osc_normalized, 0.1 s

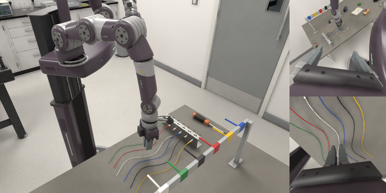R 424 -325 66, -5 -3 -100, 57 -82 -1, 12. L 267 97 406, 31 -70 -64, -94 -15 -30, 94. Base. Camera 556 -948 752, -19 81 -56, 98 22 -1

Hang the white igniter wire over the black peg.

[0.001, -0.007, -0.060, 0.000, 0.000, -0.037, 0.75, 0.000, 0.000, 0.000, 0.000, 0.000, 0.000, -1.00, 0.000, 0.000, 0.000]
